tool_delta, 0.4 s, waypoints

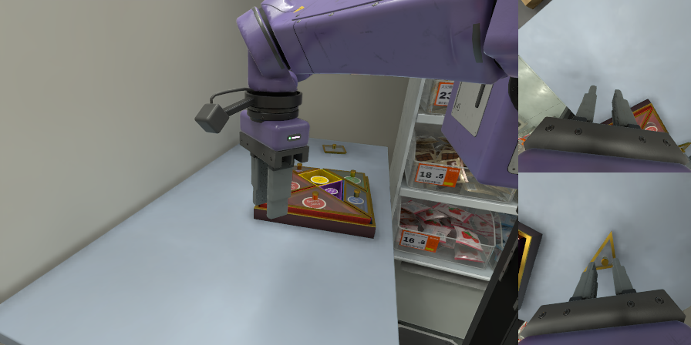R 77 302 920, 0 100 0, -44 0 90, 29. L 18 202 358, 0 100 1, -48 -1 88, 30. Base. Camera 355, 1 40 92, 100 -1 0

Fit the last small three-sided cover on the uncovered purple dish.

R500500500 L506498500501501500500
